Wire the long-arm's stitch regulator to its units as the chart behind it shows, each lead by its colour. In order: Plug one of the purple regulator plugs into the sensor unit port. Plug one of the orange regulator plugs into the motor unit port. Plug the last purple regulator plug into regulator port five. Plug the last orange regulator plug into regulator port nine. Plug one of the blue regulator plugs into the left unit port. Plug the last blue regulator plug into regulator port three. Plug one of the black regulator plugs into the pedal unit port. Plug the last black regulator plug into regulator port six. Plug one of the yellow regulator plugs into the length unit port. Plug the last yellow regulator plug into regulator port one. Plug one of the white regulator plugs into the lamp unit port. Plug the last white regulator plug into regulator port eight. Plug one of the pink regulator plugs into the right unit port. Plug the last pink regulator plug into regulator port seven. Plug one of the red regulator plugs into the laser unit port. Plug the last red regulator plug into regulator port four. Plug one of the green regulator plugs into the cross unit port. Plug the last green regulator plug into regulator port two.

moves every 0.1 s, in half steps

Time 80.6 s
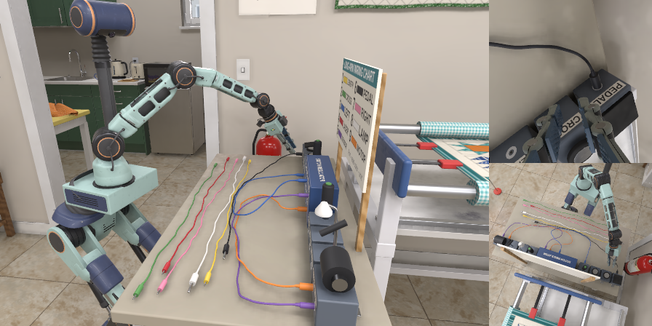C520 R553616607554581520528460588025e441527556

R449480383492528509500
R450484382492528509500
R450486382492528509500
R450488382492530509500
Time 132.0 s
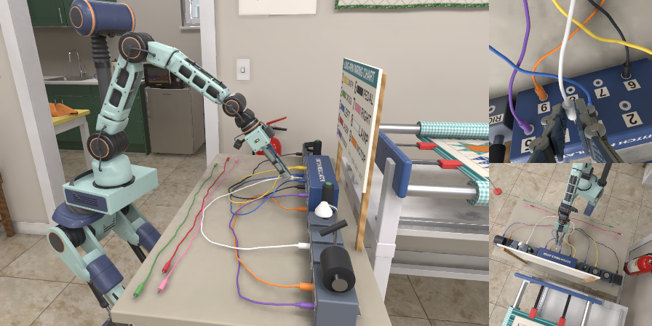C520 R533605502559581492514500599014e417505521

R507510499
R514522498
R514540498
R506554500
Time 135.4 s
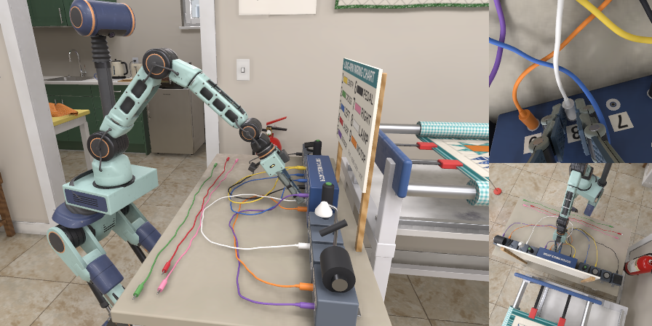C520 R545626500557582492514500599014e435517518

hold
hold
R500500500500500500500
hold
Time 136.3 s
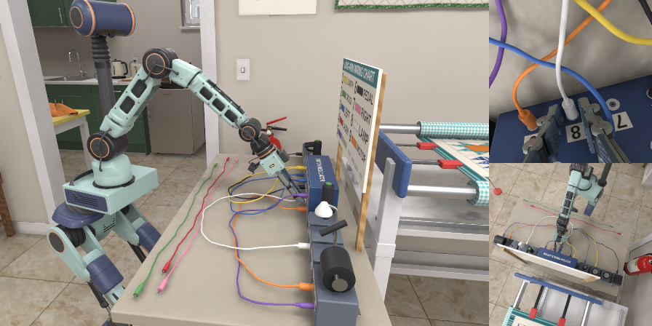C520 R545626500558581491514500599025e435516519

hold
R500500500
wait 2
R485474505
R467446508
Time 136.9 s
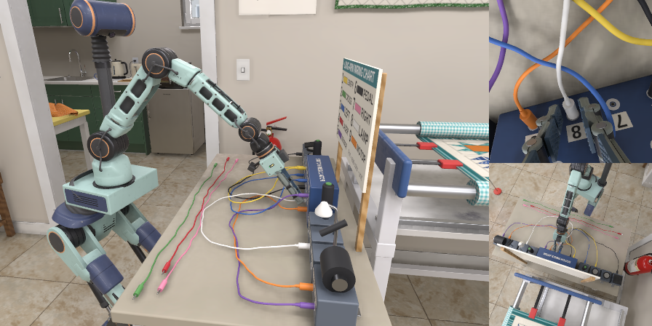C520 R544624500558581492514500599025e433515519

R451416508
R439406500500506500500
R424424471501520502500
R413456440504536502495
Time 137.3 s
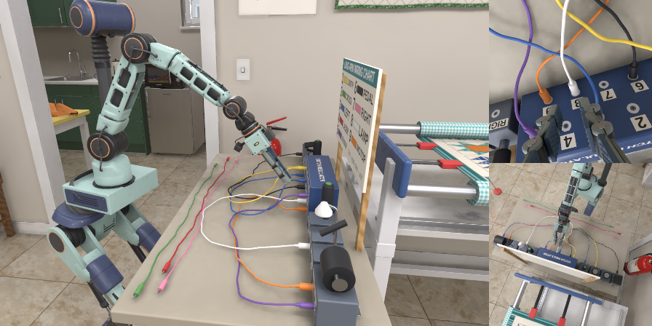C520 R531606499558581488521500598026e416504523

R411486419504544502500
R411498410503548503500
R412508404503548503500
R415514405503548503500
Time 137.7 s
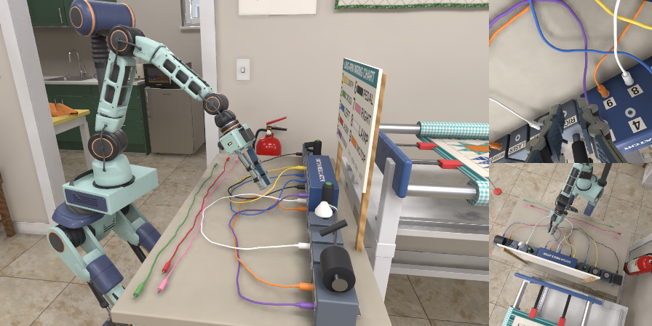C520 R514604483551582474548498588021e407500527

R415516402504548505500
R417516405503548503500
R416518401501550504500
R416518403501548504500
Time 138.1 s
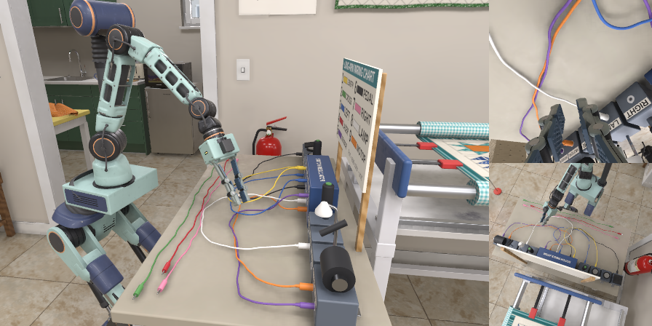C520 R494608460536584459578497562021e406500528

R418518402503548503500
R416516403503548503500
R417516405503548503500
R419518406503546503500
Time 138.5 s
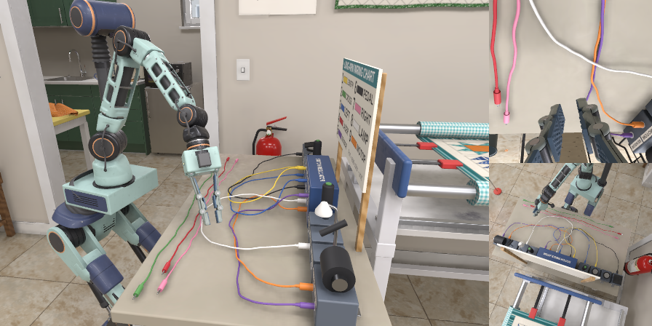C520 R478611441520585452594498535021e412502525

R420518405501546502500
R420520408500546503500
R427520415501542504500
R436520426503536503500
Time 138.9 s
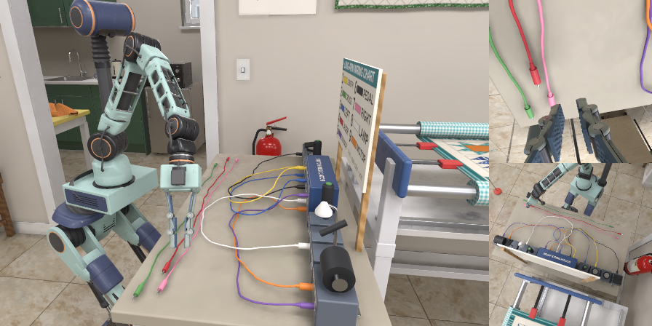C520 R460615421501586449600499500021e422508518

R453520446500526500500
R470518465500518500500
R486510483
R496504495498502501500
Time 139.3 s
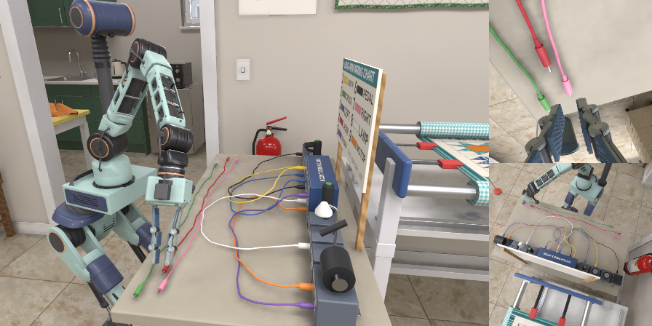C520 R451619410491587451598500482021e426512512

R500500500
hold
hold
hold
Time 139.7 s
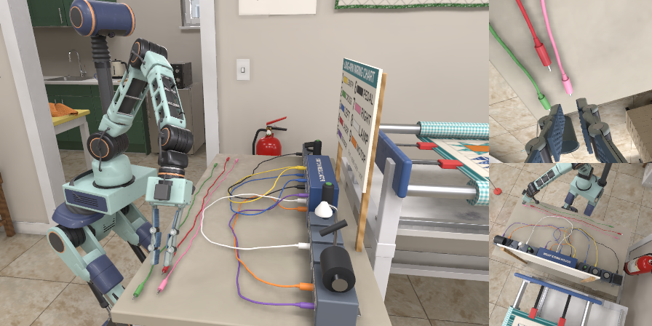C520 R451619410491587451598500482021e427512513

R500512497
R500526494
R501542492
R500550494
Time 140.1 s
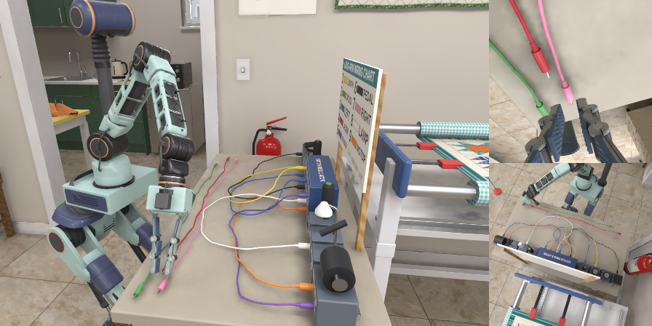C520 R451624409491587451598500482021e429514511

R500542497
R500528500
R500518500
R500512500
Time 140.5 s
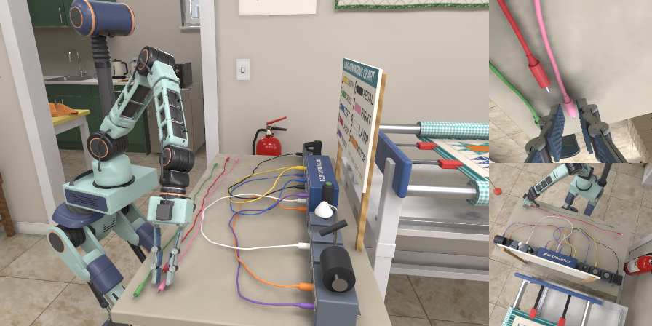C520 R451632409491587451598500482021e433517509

R500506500
hold
hold
R500500500500498500479
hold
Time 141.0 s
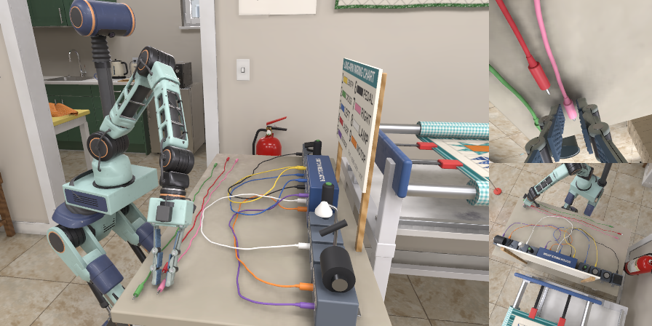C520 R451632409491587451598500483020e433517508

hold
hold
hold
hold
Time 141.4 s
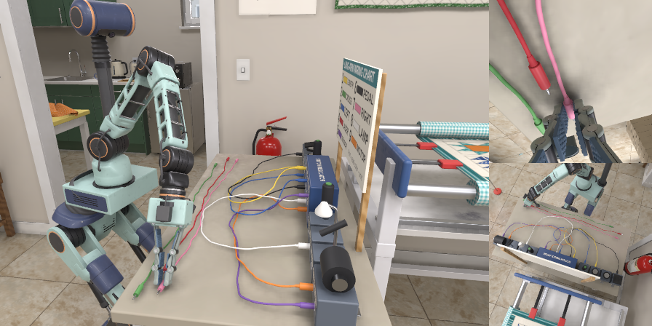C520 R451632409491587451599500483011e433517508

hold
hold
R501472502500498500500
R507444508500492500500
R531430529500478500500
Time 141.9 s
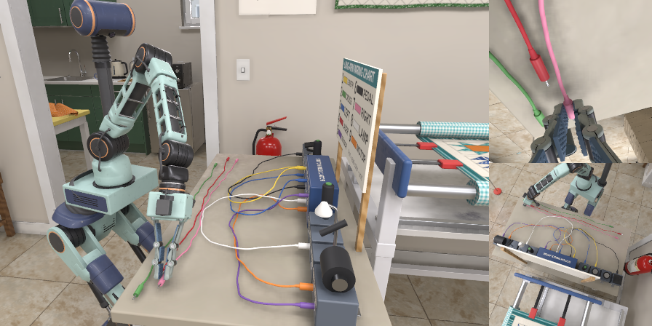C520 R452627409493587450599500486011e429514510

R557436551500462500500
R578448565500454500500
R586460568500452500500
R593468570500450500500
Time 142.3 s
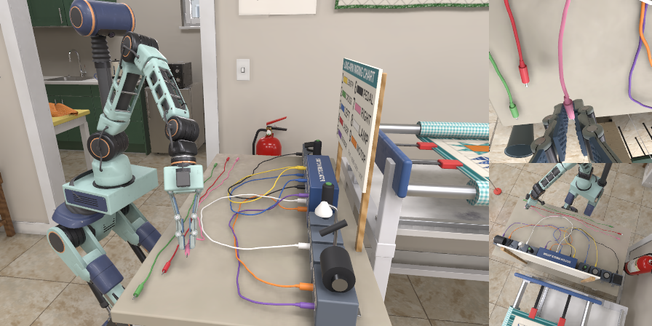C520 R467615422509586450598500517011e418506517

R596472571500450500500
R593474568500450500500
R593476568502450499500
R596476568502450499500
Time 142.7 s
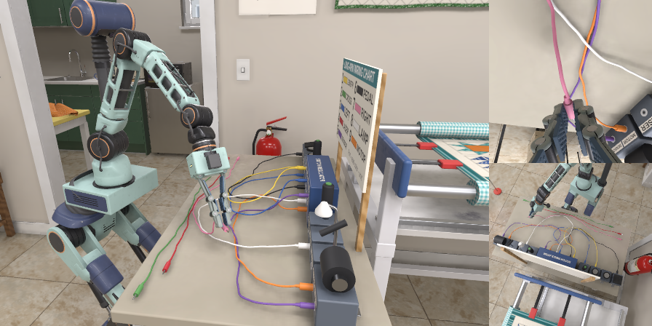C520 R488609437526586457585500553011e413503519

R596478565500450500500
R600480564500450500500
R600482564502450499500
R602488562502450499500
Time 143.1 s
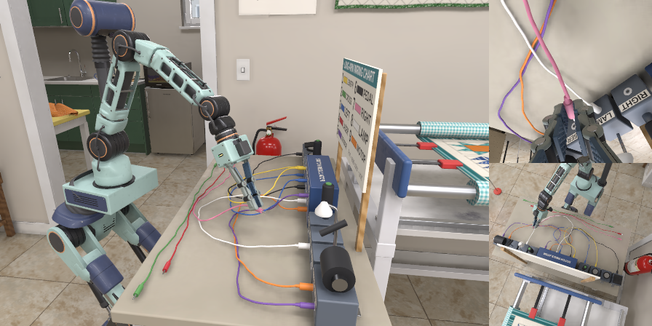C520 R509605452540587470560501580011e414505515

R597498556502450499500
R586530544499450498500
R566562527499454498500
R538582510502462499500
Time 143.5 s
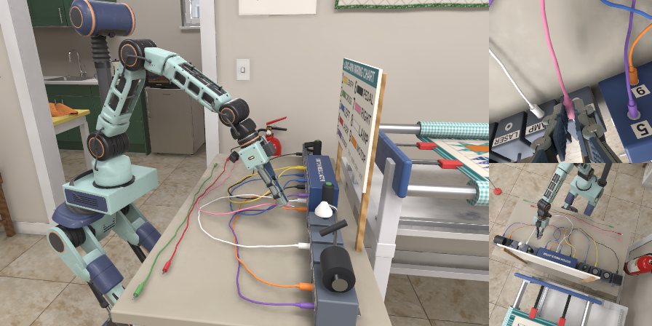C520 R527611462548587486527501596011e423511506

R513586494502470499500
R502574490500482497500
R500552494
R500526500
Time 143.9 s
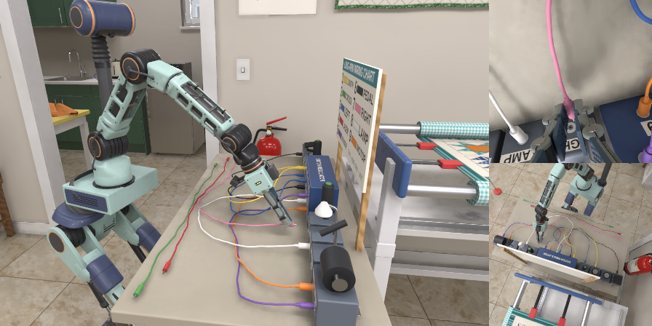C520 R530625461550586494513500599011e426518495

hold
hold
hold
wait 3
R500500497
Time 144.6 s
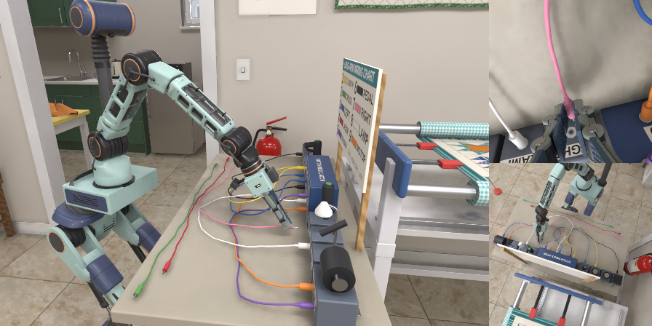C520 R530627461550586493513500599011e427518495

hold
hold
hold
R509500495
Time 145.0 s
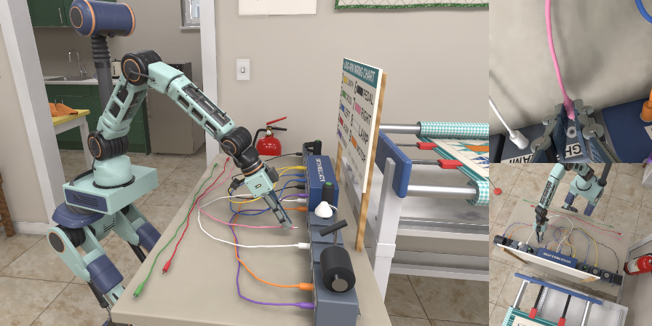C520 R530627461550586493513500599011e427518495

R518500487
R522500486
R522500489
R519498491
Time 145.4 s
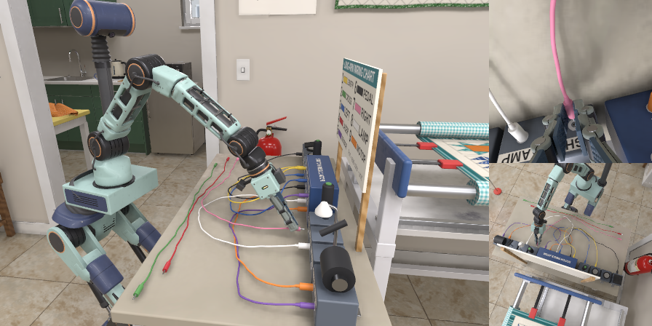C520 R534627458550586494513500599011e430521494

R517500496
R514500498
R516500500
R519498497
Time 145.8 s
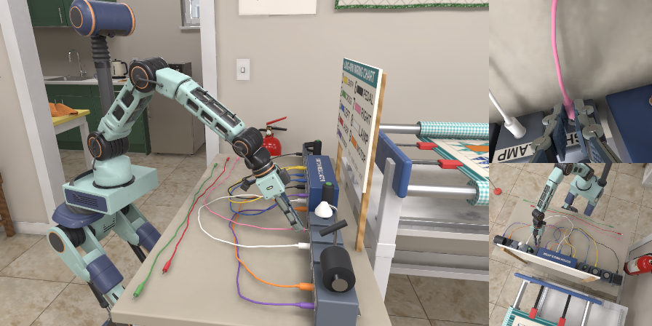C520 R538626457550586493513500599011e432523494

R523498499
R526498499500500497500
R528496499499500496500
R524496500
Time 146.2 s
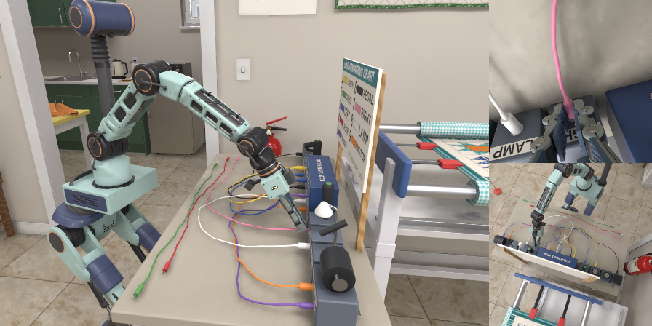C520 R540626457548587493513500599011e435525494

hold
hold
R510498502
R497500503499500496500
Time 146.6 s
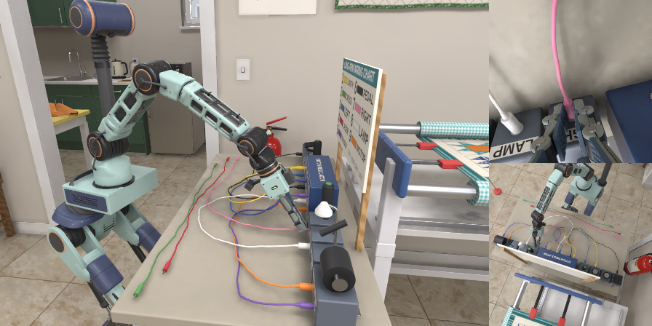C520 R540626457549587493513500599011e434525494

R495500504
hold
hold
R500500500500500500500
hold
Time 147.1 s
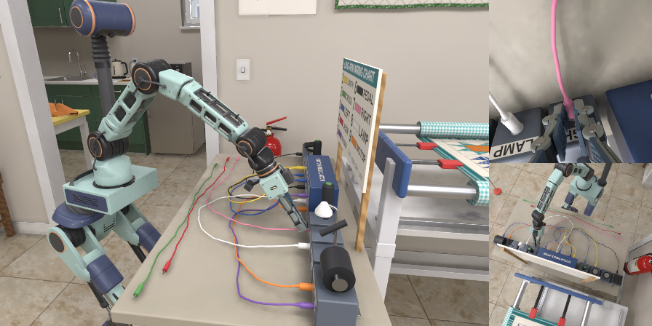C520 R540626457550586492514501599011e434524494

hold
hold
R498500501500500500511
hold
hold
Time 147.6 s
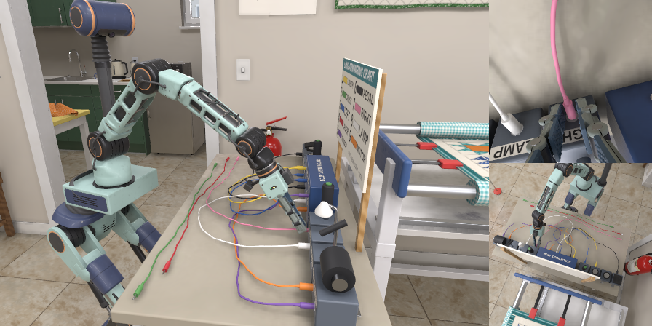C520 R539627457550586492514501599022e434524494

R502498499
hold
hold
R486474502501498502500
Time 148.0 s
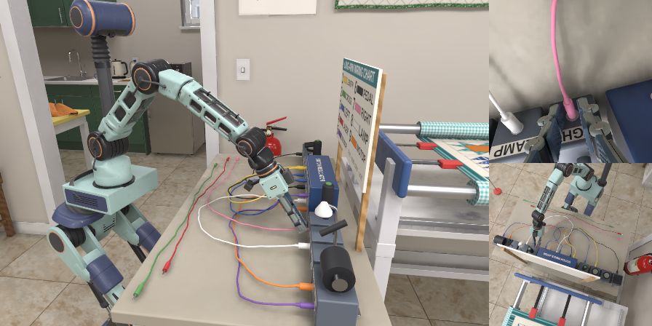C520 R539626457550586493513501599022e434524494

R471444506
R456412514502498499500
R450404528500494500500
R450426562501484502500
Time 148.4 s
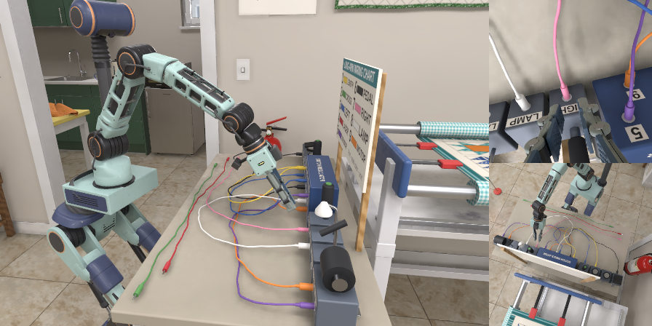C520 R531610460551586494511500599022e423514498

R455456600503474500500
R462484618502470499500
R466498622502468499500
R468506628503466500500
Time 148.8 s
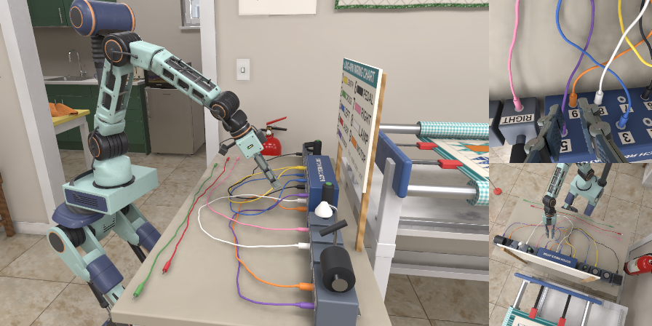C520 R522604487552585507487500599022e411506505

R470510627503466500500
R473512627502466499500
R473512627502466499500
R471512628503466500500
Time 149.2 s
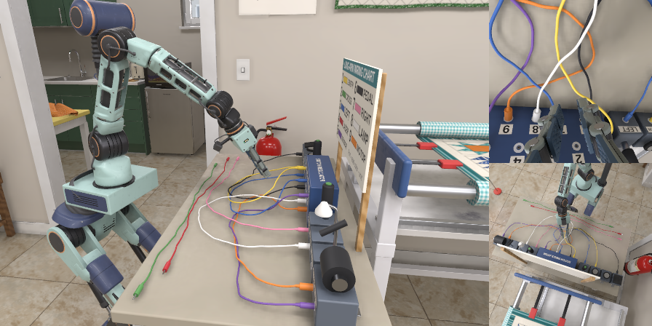C520 R515606515549585520463499593022e406502510

R473510624504468499500
R473512624504468499500
R471512628502466499500
R473512624502468499500
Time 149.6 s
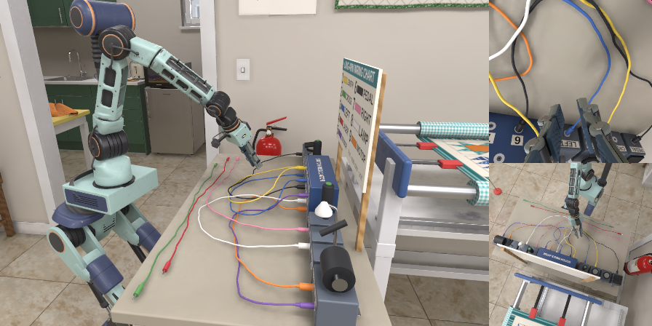C520 R509609542543584533441499581022e405501514

R473512624503468497500
R473512624504468499500
R473510624502468499500
R473510624502468499500
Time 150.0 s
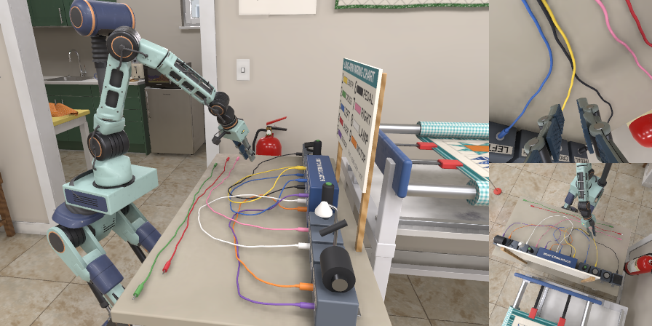C520 R503611569535583543424499565022e409502516

R473510627502466499500
R474510623503468497500
R473512624503468497500
R471512626503468497500
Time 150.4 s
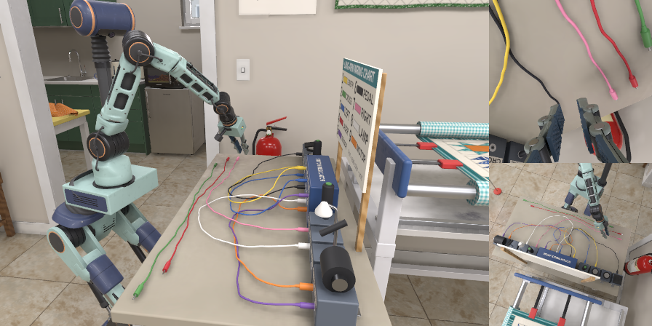C520 R496614597525582552410500544022e417505520

R473514624502468499500
R476516613502470499500
R479516601502474499500
R485516574502482499500
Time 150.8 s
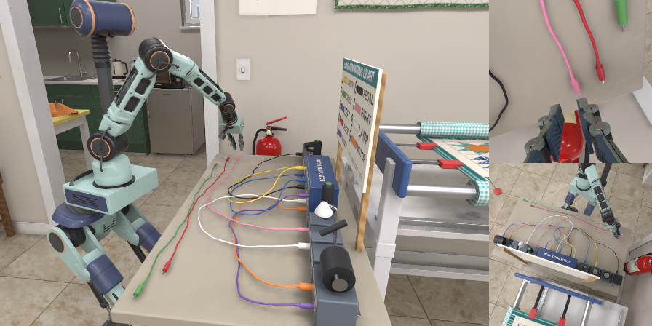C520 R492617618515582556403500526022e428511528

R489516549502488499500
R494510521
R498504504
hold
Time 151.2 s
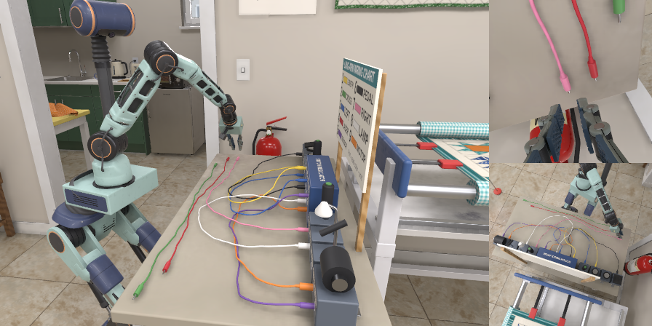C520 R490619624512581557402500521022e432513530

hold
R503512503
R502526506503500500500
R502542506
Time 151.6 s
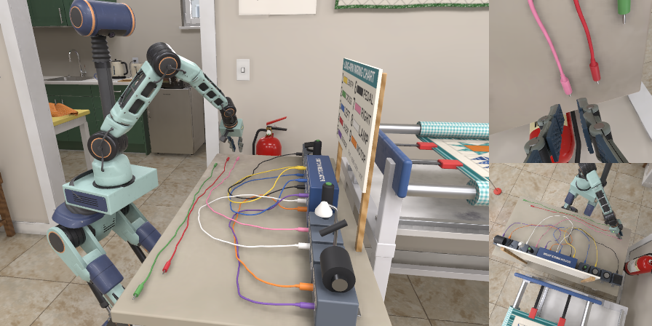C520 R490623625512581558402500521022e434515530

R503550503
R501542502
R500530500
R500518500
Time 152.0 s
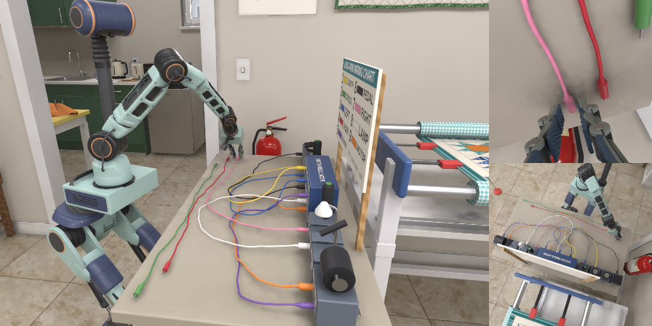C520 R491631625512580558402500521022e439520530

R500512500
R500506500
hold
R500500500500500500478
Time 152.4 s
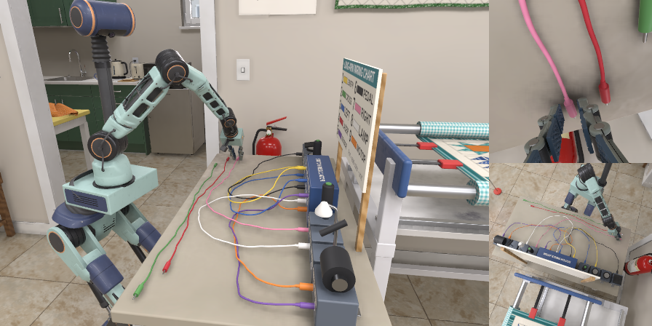C520 R491632626512581558402500521022e440521531

hold
hold
hold
hold
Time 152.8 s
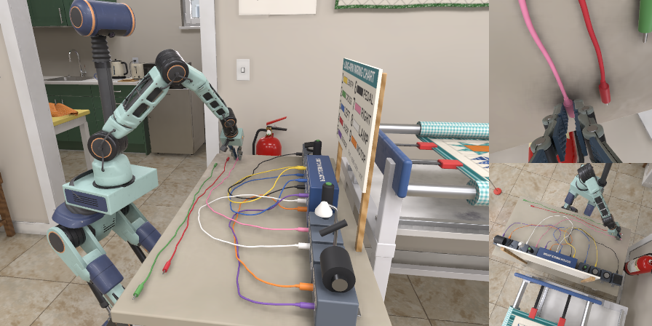C520 R491632625512581558402500521011e440521531

hold
hold
hold
R499472498500502500500
R502442490500508500500
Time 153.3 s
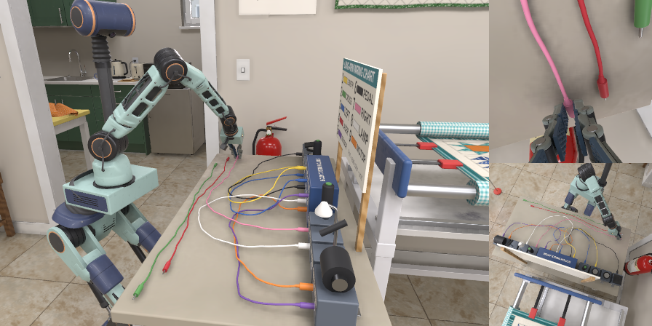C520 R491630625513580558402500522011e439519530

R510430454500522500500
R523438419500534500500
R531450396501542502500
R536462386500544500500
